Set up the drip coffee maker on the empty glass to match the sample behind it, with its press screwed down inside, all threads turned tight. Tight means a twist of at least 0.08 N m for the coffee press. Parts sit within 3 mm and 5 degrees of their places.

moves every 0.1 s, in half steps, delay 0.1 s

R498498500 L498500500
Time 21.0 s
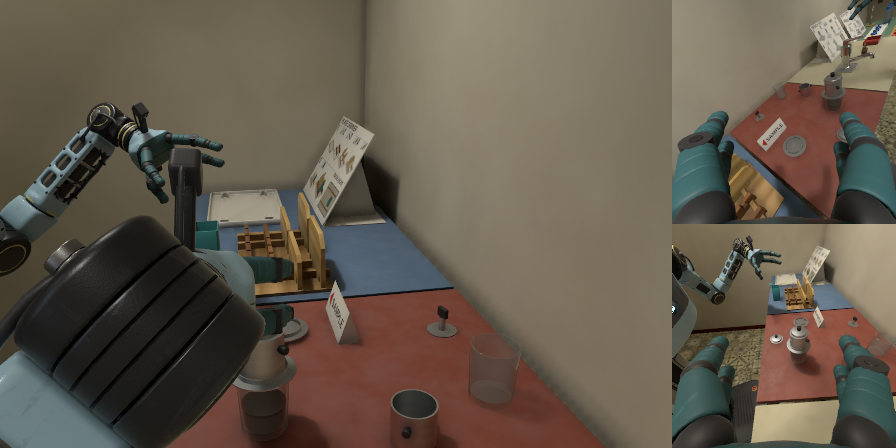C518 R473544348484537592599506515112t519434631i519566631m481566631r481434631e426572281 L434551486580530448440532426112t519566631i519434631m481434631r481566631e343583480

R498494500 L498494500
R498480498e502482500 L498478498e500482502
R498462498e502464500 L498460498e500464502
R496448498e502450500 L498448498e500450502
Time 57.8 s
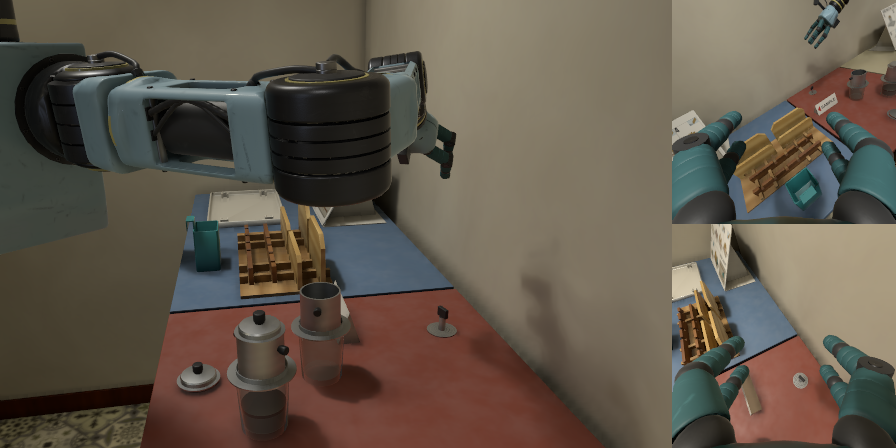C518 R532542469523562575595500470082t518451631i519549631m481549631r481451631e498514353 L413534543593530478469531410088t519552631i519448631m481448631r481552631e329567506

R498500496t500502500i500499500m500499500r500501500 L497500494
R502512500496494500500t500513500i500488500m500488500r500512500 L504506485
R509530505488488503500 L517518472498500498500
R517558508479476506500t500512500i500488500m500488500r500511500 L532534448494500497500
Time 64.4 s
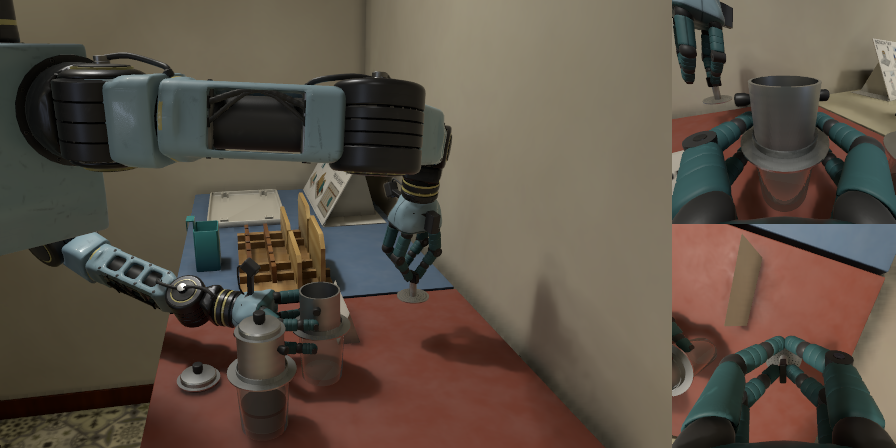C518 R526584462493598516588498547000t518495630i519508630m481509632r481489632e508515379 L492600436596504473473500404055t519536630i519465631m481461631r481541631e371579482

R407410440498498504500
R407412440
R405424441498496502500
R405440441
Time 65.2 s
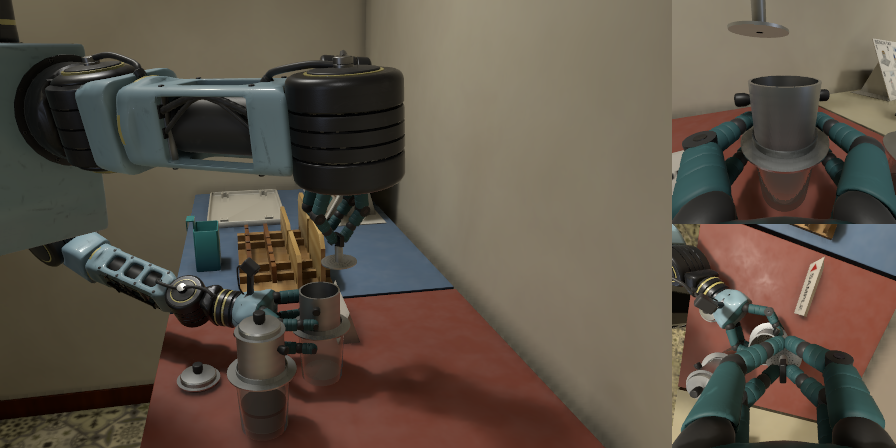C518 R495564441493598516587499548000t518495630i519508630m481509632r481489632e500513356 L492600436596504473473500404055t519536630i519465631m481461631r481541631e372579482

R477540489i500497499
R489528495
R494514499
hold
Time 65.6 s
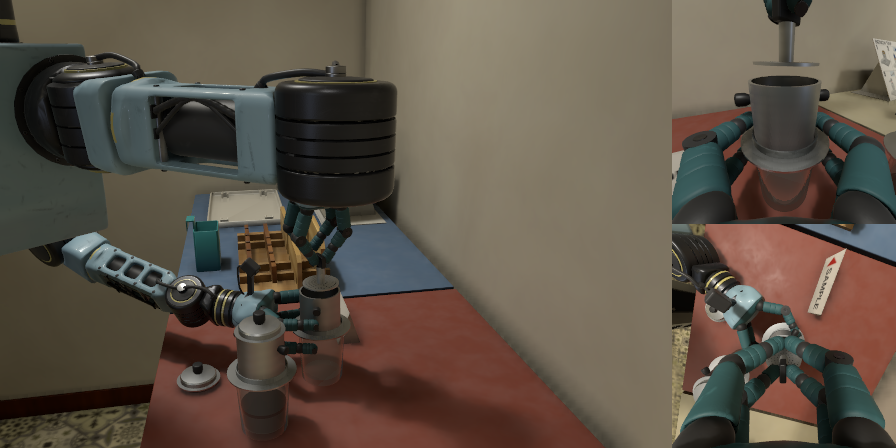C518 R492571439492598515587500549000t518494630i519508630m481509632r481489632e499515355 L492600436596504473473500404055t519536630i519465631m481461631r481541631e372579482

Rt500502499
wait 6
R498500500
R496502500
R496506502t500503499i500496498
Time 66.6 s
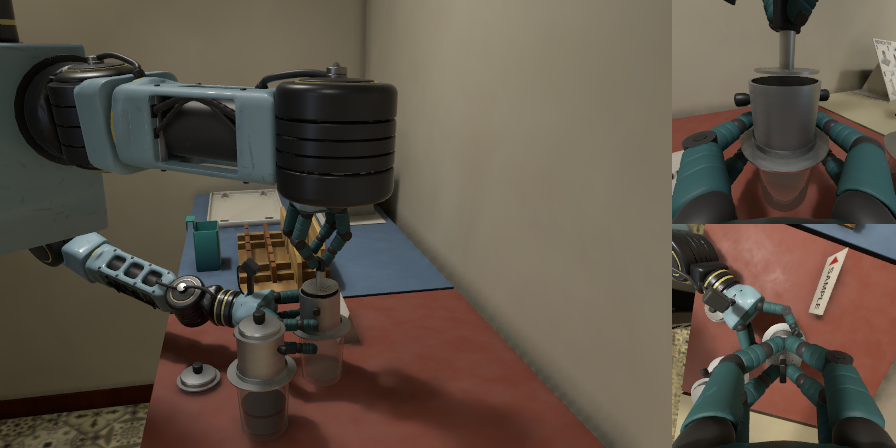C518 R492571439492598515587500549000t518494630i519508630m481509632r481489632e499515355 L492600436596504473473500404055t519536630i519465631m481461631r481541631e372579482

R494510503
R496518502t500503500i500496499
R496524500t500502500i500497499
R498530500
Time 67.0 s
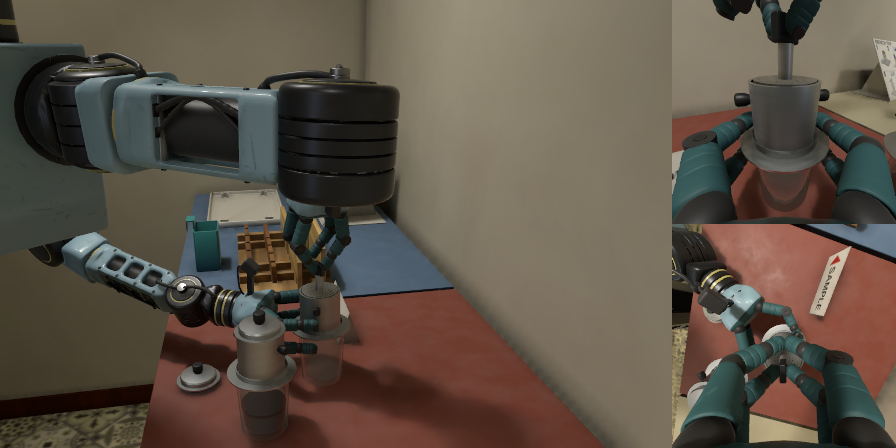C518 R491574440492598515587500549000t518495631i519508630m481509632r481489632e500515355 L492600436596504473473500404055t519536630i519465631m481461631r481541631e372579482

R498534500t500502499
R496536500
R496532498
R496524498
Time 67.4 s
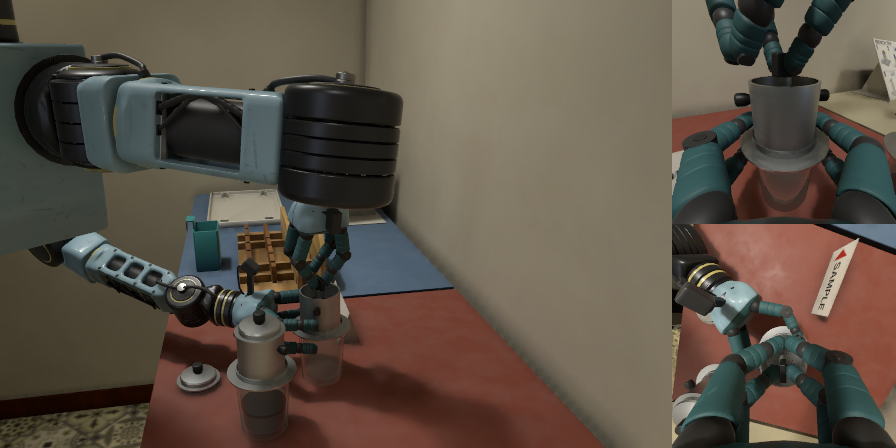C518 R491580440492598515587500549000t518495631i519508631m481509632r481489632e500516356 L492600436596504473473500404055t519536630i519465631m481461631r481541631e371579482

R498514500500506500500
R504506502500544500500
R510502503500588500500
R514500502500620500500
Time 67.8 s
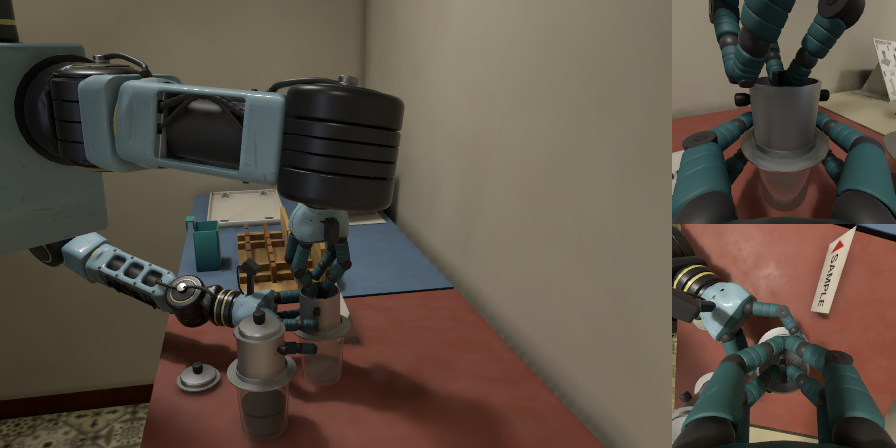C518 R492583440494599516593500536000t518495631i519508631m481509632r481489632e500516356 L492600436596504473473500404055t519536631i519465631m481461631r481541631e371579482

R514500500500632500500
R514500496500636500500e507498507
R513500492502636498500e509496511
R513500488500636498500e512494517
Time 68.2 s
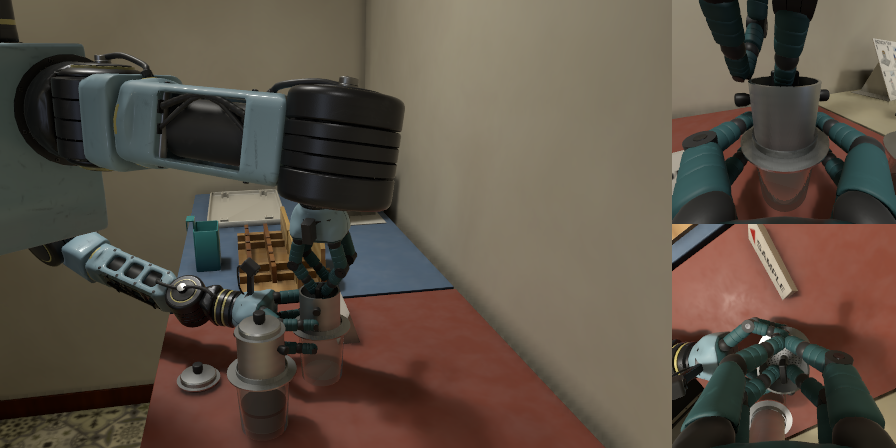C518 R496583439508599515586500449000t518495631i519508631m481509632r481489632e501516357 L492600436596504473473500404055t519536630i519465631m481461631r481541631e372579482

R511500487500636498500
R506500483500636500500
R504500483500634498500
R500500482500634498500
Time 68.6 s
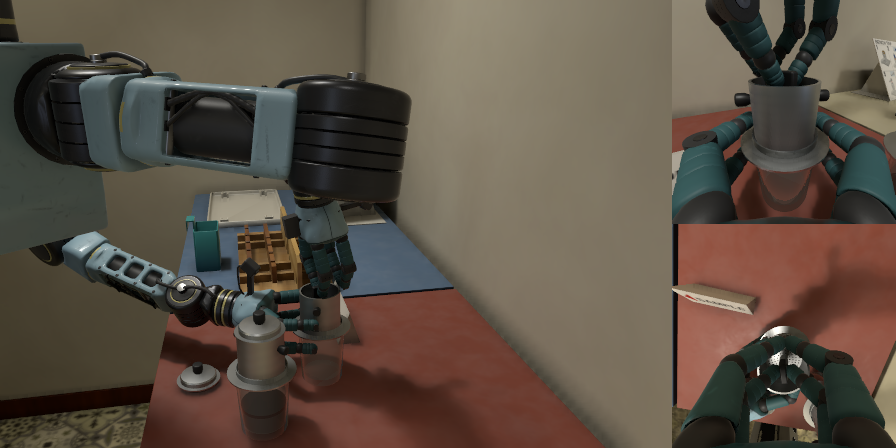C518 R498583436516599504520500402000t518495631i519508631m481509632r481489632e502516361 L492600436596504473473500404055t519536631i519465631m481461631r481541631e372579482

R496500482500634498500
R492500483500636500500
R488500483500636500500e511496523 L496498498
R486500485498636500500
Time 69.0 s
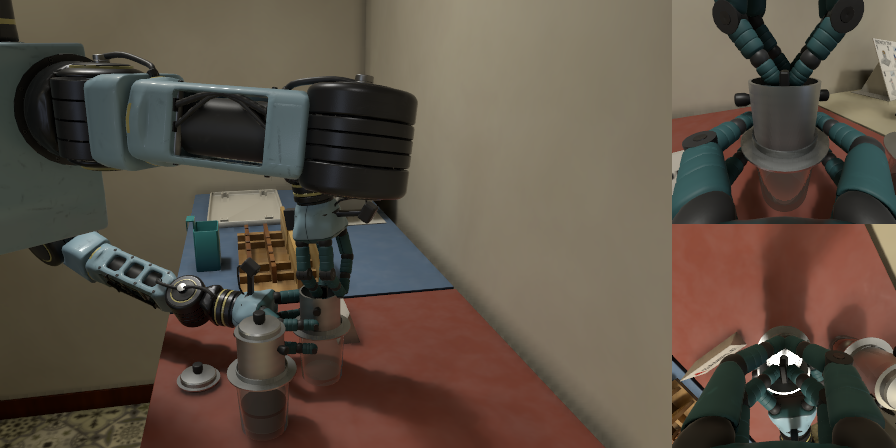C518 R497583433514599491442501419000t518495631i519508631m481509632r481489632e504516364 L492600436596504473473500404055t519536631i519465631m481461631r481541631e372579482

R483500490498634500500
R481500492498634500500
R481500496498630500500
R484498498498602500500t500498500i500500499m500496498r500503498
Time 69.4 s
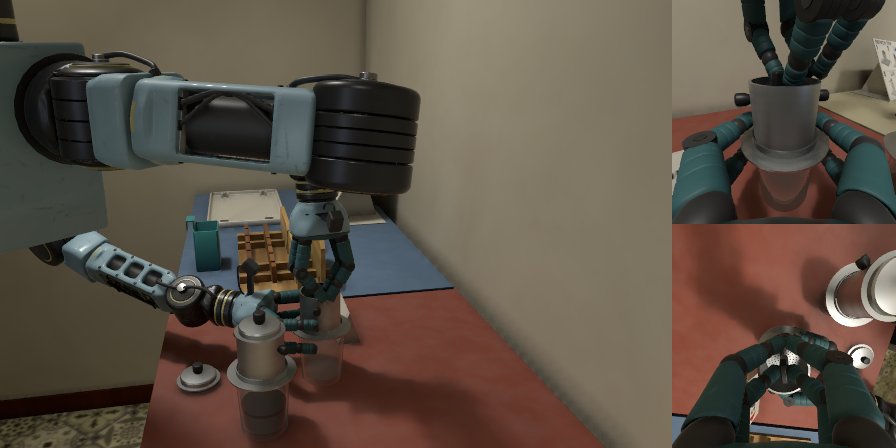C518 R494583431504599484403500477000t518495631i519508631m481510632r481490632e505516366 L492600436596504473473500404055t519536631i519465631m481461631r481541631e372579482

R488496499498566500500t500491500i500506500m500503499r500497499
R494492501500532500500t500488500i500510500m500508499r500493499
R498488500500502500500t500489500i500510501m500508499r500493500
R504484500500450500500t500494500m500507499
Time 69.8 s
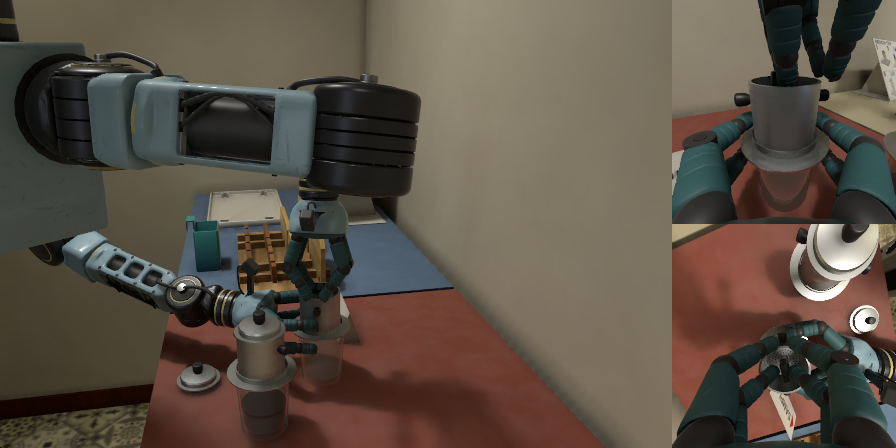C518 R493582431498598483401500515015t518484631i519515631m481515631r481485631e505516366 L492600436596504473473500404055t519536631i519465631m481461631r481541631e372579482

R510482501500402500500i500503500m500503500
R515482504500368500500i500501500e502492498
R515486508500358500500e499490494
R511492511500354500500e495492489
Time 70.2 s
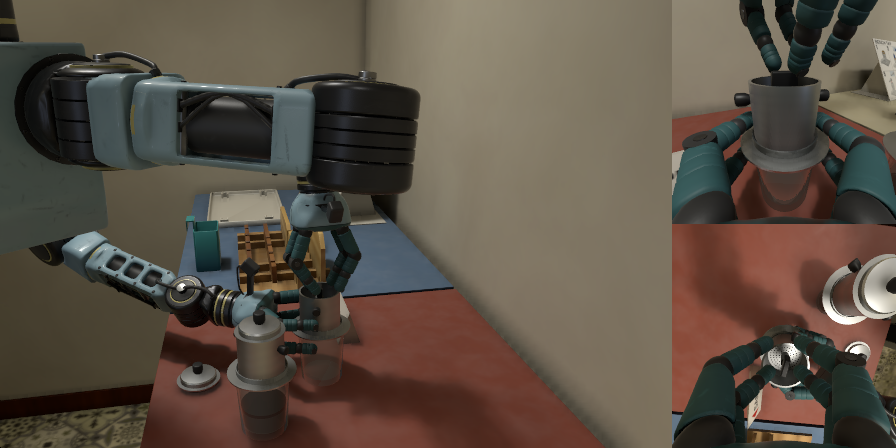C518 R496579432509599485414500449020t518482631i519518631m481519631r481482631e505515366 L492600436596504473473500404055t519536631i519465631m481461631r481541631e372579482

R510496513500356498500
R506498515500354498500
R502498518500354498500
R498498520500354500500
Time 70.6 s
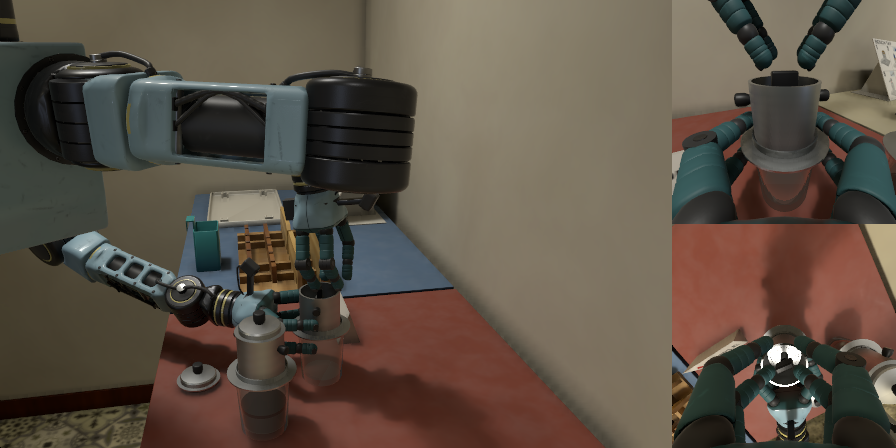C518 R498579435517599497486500401020t518482631i519518631m481519631r481482631e503515363 L492600436596504473473500404055t519536631i519465631m481461631r481541631e372579482

R494498519500356500500
R490498517500356500500
R486500516502354500500t500503500i500497500m500497500r500502500
R483506512502354500500t500504499i500492498m500492498r500508498
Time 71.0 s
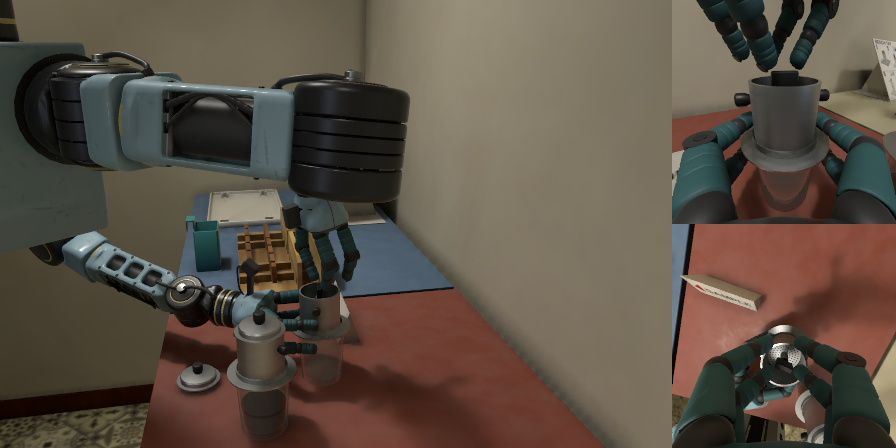C518 R497579439513599511568500427019t518482631i519518631m481518631r481482631e501516358 L492600436596504473473500404055t519536631i519465631m481461631r481541631e372579482

R481514508502360500500t500503500i500496500m500496500r500505500
R485518506502392500500t500504500i500496500m500496500r500504500
R490518503502430500500t500503501i500497501m500497501r500503501
R494512501500468500500t500504501m500496501r500504501
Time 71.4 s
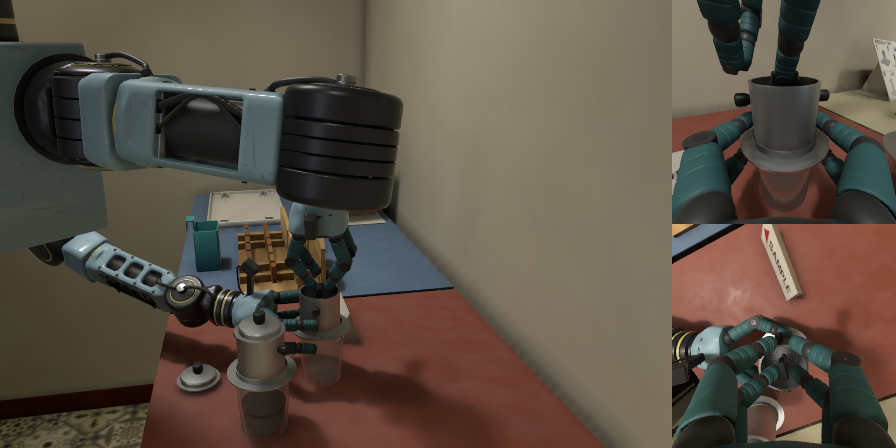C518 R494582440502598517599500488009t518487631i519512631m481513631r481487631e500516356 L492600436596504473473500404055t519536631i519465631m481461631r481541631e372579482

R498504498500498500500t500504500i500496500m500496500r500499500
R504500498500550500500t500505500i500495500m500495500
R509498495500598500500t500505500i500495500m500499500
R511500493500632500500t500505500i500496500e510496515
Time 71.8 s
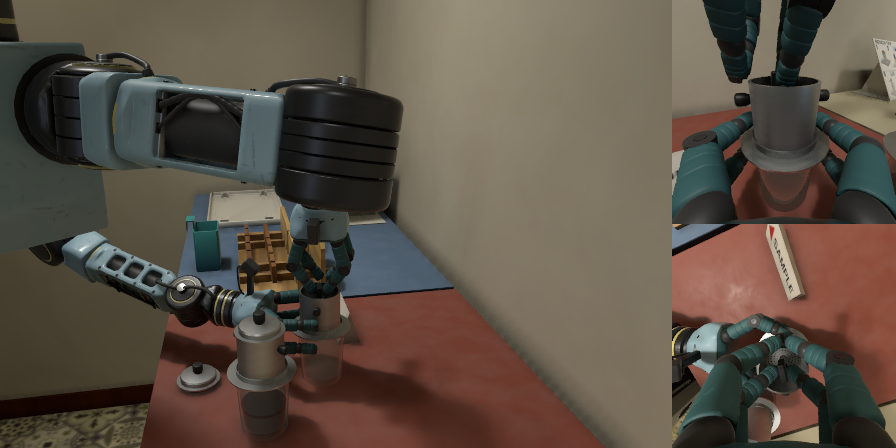C518 R495582440505598516594500467000t518492631i519508631m481510632r481486631e500516356 L492600436596504473473500404055t519536631i519465631m481461631r481541631e372579482

R511498489500642500500t500503499i500496498m500494498r500507498e512494521 Le502500502
R511498487500646500500t500510494i500484491m500481490r500519491
R508498483500646498500t500512493i500481489m500477488r500523490
R502498482500646498500t500505497i500491495m500487494r500511495
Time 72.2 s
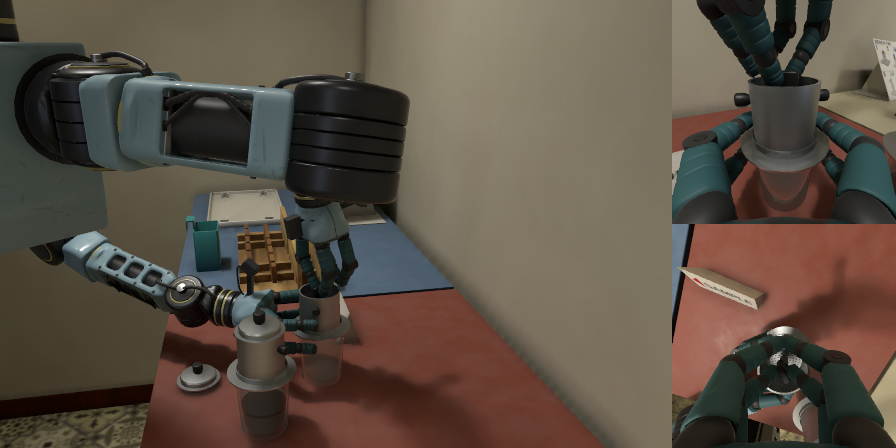C518 R497583438515599508545501411000t518494630i519506630m481509631r481488631e501516359 L492600436596504473473500404055t519536630i519465631m481461631r481541631e372579482

R498498480500646498500t501500500i500498499m500495498r500504499
R494498481500646500500t500499500i500499499
R490498483498646500500m500494498
R486498485498646500500e513496523
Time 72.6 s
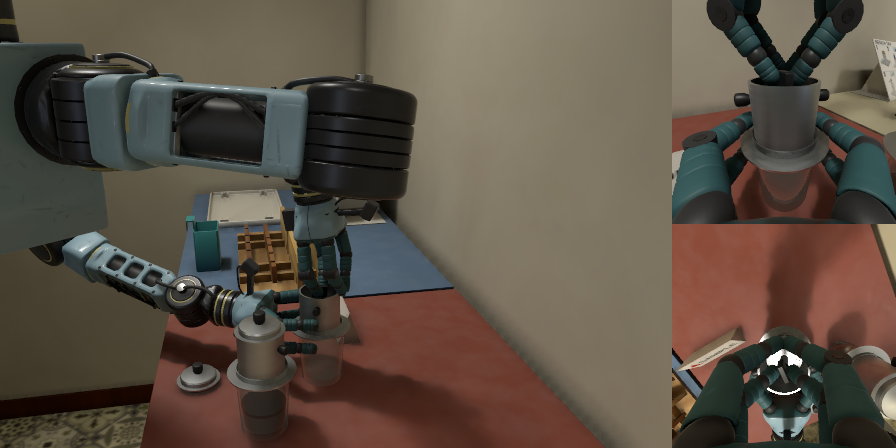C518 R497583434516599494459501409000t519493630i519506630m481510631r481488631e504516363 L492600436596504473473500404055t519536630i519464631m481461631r481541631e372579482

R483498488498646500500
R481498492500646500500
R479500494500638500500
R484498498500596500500
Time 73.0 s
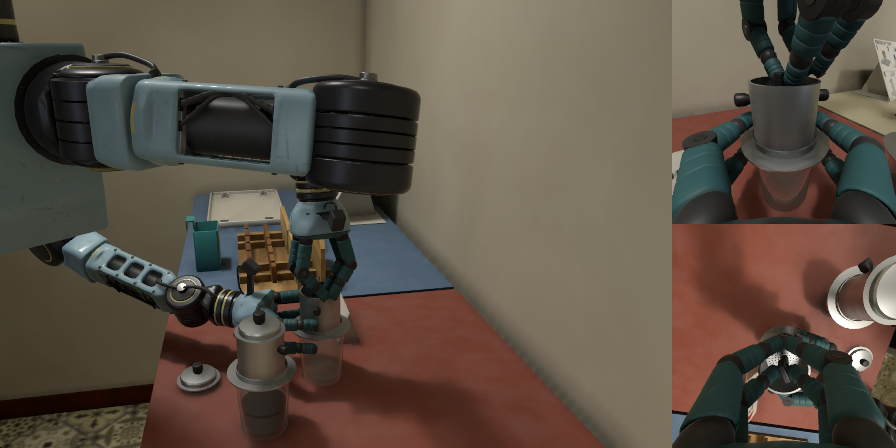C518 R495583431505599484403500475000t518493630i519506630m481510632r481488631e505516366 L492600436596504473473500404055t519536630i519464631m481461631r481541631e372579482

R490498499498550500500t500502499i500497499
R496498500
hold
hold
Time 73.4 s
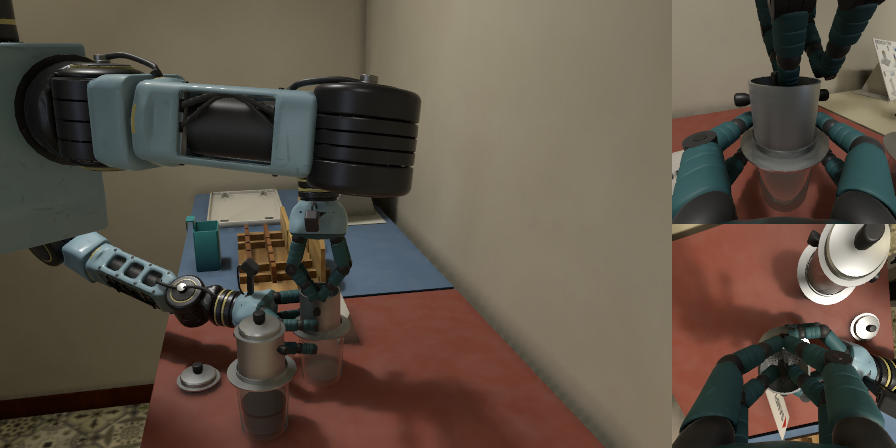C518 R493583431499598482400500507000t518493630i519506630m481510632r481488631e505517367 L492600436596504473473500404055t519536631i519464631m481461631r481541631e372579482

R496498500502512500500
R496498500502520500500t500499500i500501500m500497498r500502499
R496496500500518500500t500493501i500507501m500503499r500497500
R498490500500500500500t500490501i500511501m500507499r500494500
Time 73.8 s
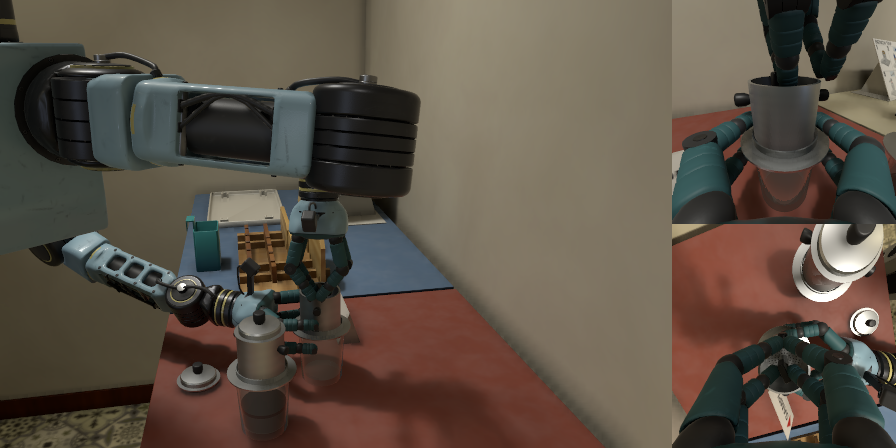C518 R493582431498598483401500515000t518491630i519508630m481512632r481488631e505517366 L492600436596504473473500404055t519536630i519464631m481461631r481541631e372579482

R504484502500450500500t500491501i500510501m500507499r500494500
R510482501500402500500
R513484505500370500500e502492498
R515486506500358498500m500501500e497490494
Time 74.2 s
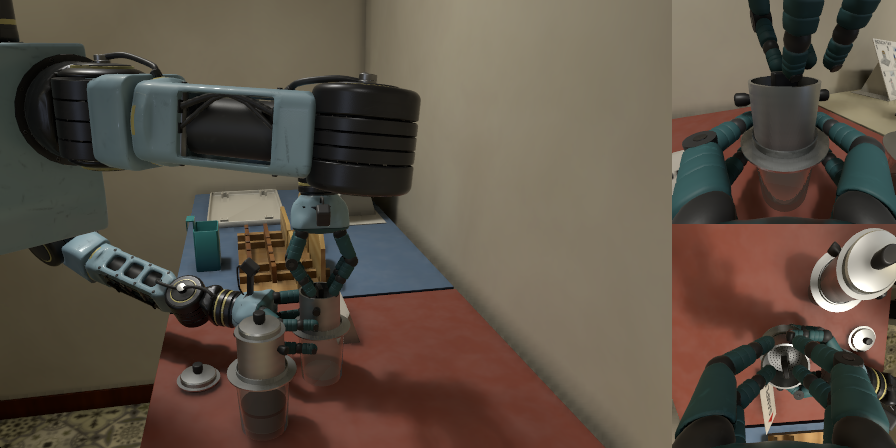C518 R495580432505599484405500469019t518482631i519517631m481518631r481482631e505516366 L492600436596504473473500404055t519536630i519464631m481461631r481541631e372579482

R511490511500356498500
R510494513500354498500
R506498517500354500500
R504498518500354500500
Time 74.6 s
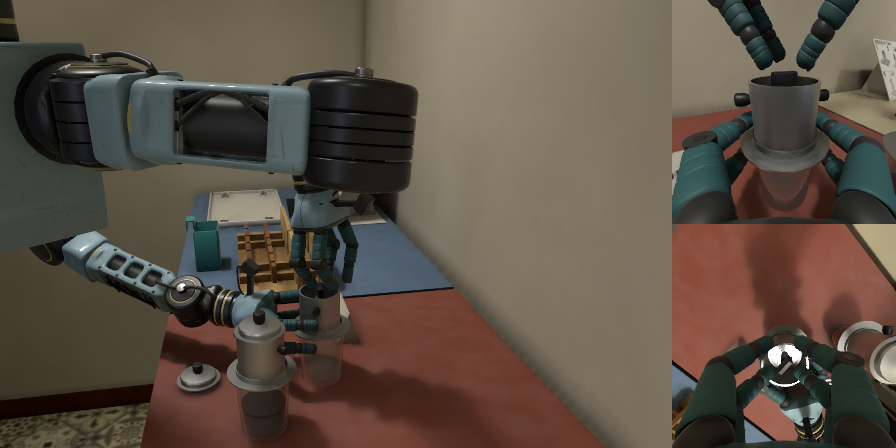C518 R497579434515599492454500411019t518482631i519518631m481519631r481482631e504515364 L492600436596504473473500404055t519536630i519464631m481461631r481541631e372579482

R498500518500354500500
R494498519500354498500
R490498517502354498500
R486500516502356500500t500501500i500499500m500499500
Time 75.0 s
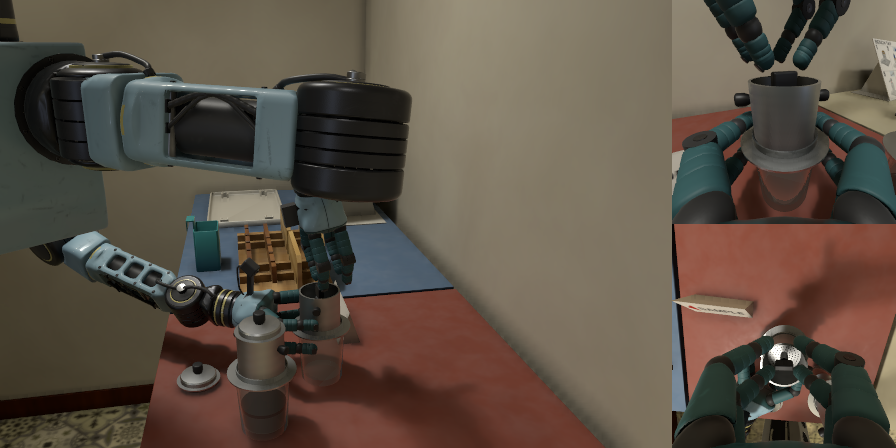C518 R497579438516599507541500409019t518482631i519518631m481519631r481482631e502516360 L492600436596504473473500404055t519536630i519464631m481461631r481541631e372579482

R483508512500356500500t500505498i500493498m500494498r500506498
R481514510500360500500t500505500i500495500m500496500r500504500
R485518506502392500500t500505500i500495500m500496500r500504500
R488516503502430500500t500503501i500497501m500498501r500503501
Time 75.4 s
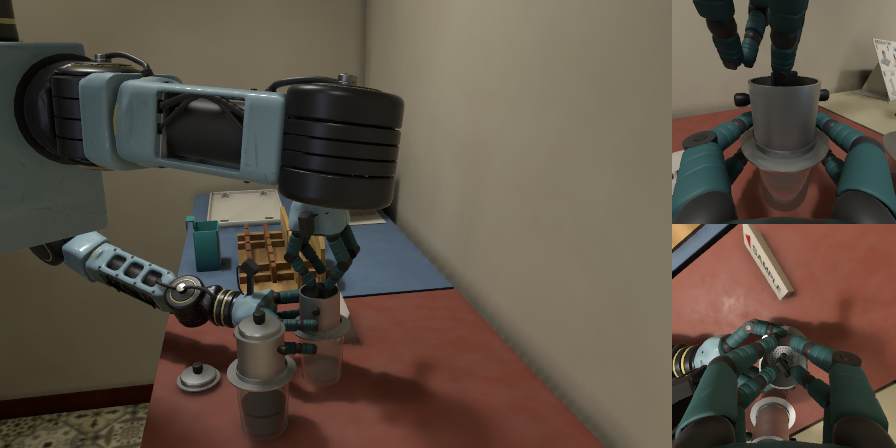C518 R494581440504599517598500479010t518487631i519513631m481515630r481486631e500516356 L492600436596504473473500404055t519536631i519464631m481461631r481541631e372579482

R492510501t500504500i500496500m500497500r500504500
R496504498500498500500t500505500i500495500m500496500r500504500
R504500498500550500500t500505500i500495500m500496500r500499500
R511500495500598500500t500505500i500495500m500496500r500499500
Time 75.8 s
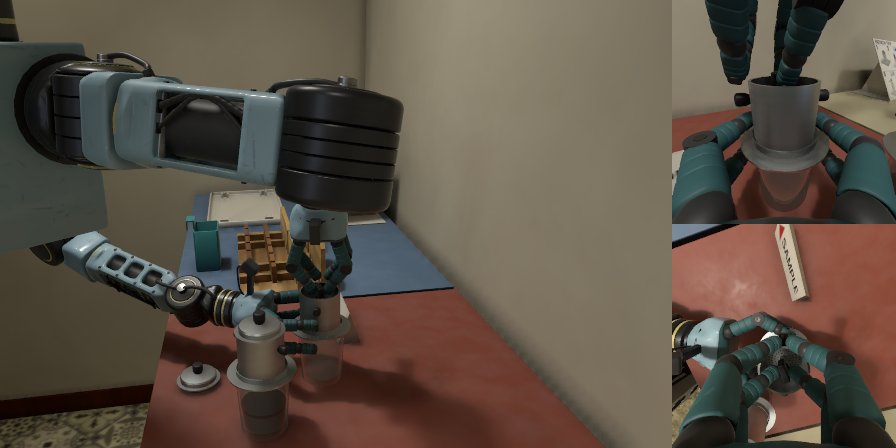C518 R494582440502598517599500489001t518491631i519509631m481512631r481488631e500516356 L492600436596504473473500404055t519536631i519464631m481461631r481541631e372579482

R513500492500632500500t500503499i500495498m500496499r500506498e508496515 Le502500502
R513500488500642500500t500510494i500484491m500484492r500519491e512494521
R510498485500646498500t500512493i500481489m500481490r500523490
R506498483500646498500t500505497i500491495m500491495r500511495
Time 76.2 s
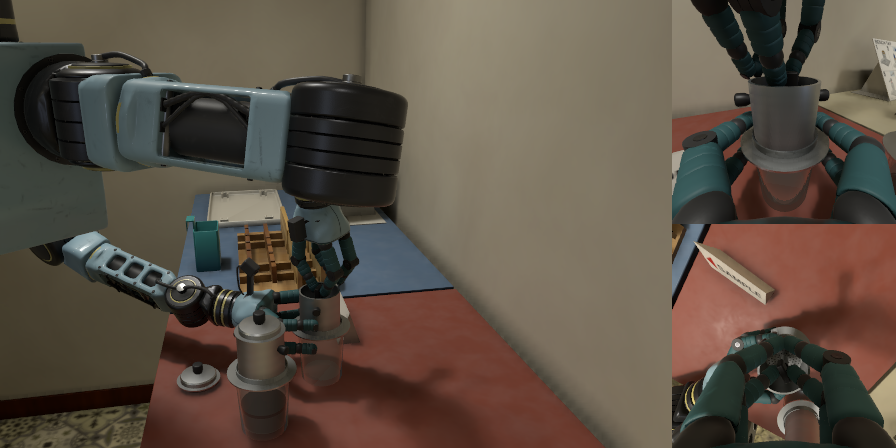C518 R497583438514599510555500416000t518495630i519505630m481509630r481489630e502516359 L492600436596504473473500404055t519536631i519465631m481461631r481541631e372579482

R502498482500646498500t500499500i500499499m500498499r500504499
R498498480500646500500
R494498481500646500500i500499499
R490498483500646500500
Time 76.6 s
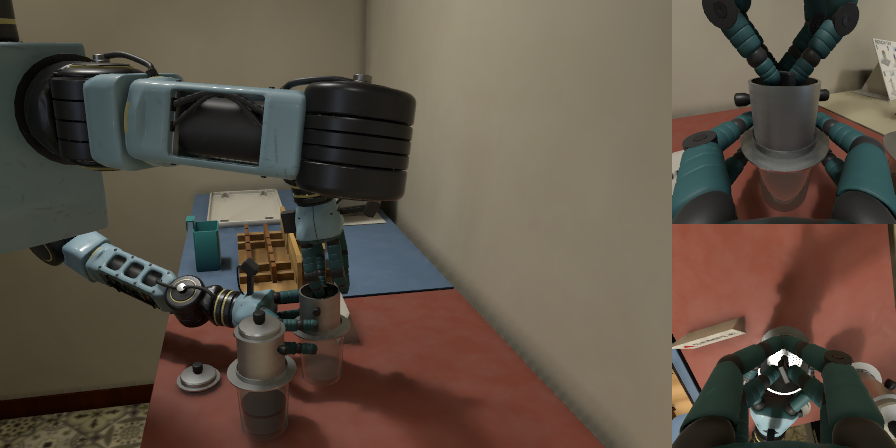C518 R498583434516599495469500405000t518493630i519506630m481511631r481489631e504516363 L492600436596504473473500404055t519536630i519464631m481461631r481541631e372579482

R486498485500646500500e511496523
R483498488498646500500
R481498490498646500500t500505498i500493497m500491496r500510496 Lt500481497r501470494
R479500494500638500500t500509496i500486493m500484493r500516493
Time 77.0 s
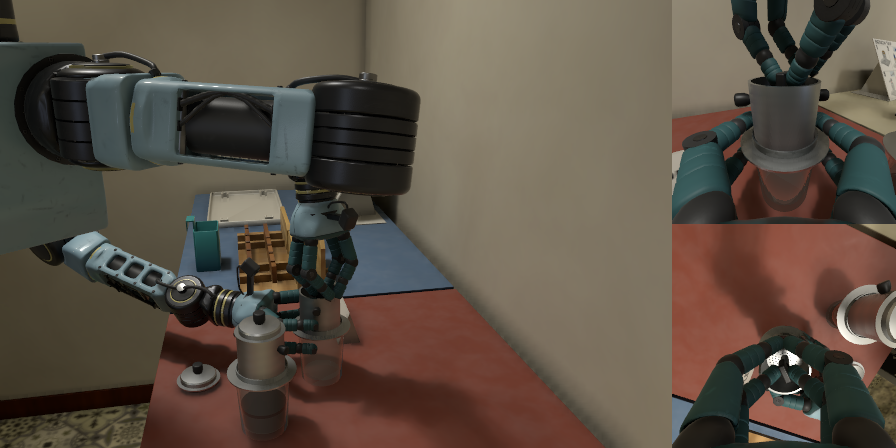C518 R495583432508599485411500454000t518493630i519507630m481512631r481489631e505516366 L492600436596504473473500404055t519536631i519464631m481461631r481541631e372579482

R482500498500608500500t500504497i500492496m500489495r500510495
R488498499500570500500t500494500i500504500m500499499r500499499
R494494501t500488501i500513501m500506500r500492500
R498490500500502500500t500488502i500513502m500507501r500491501
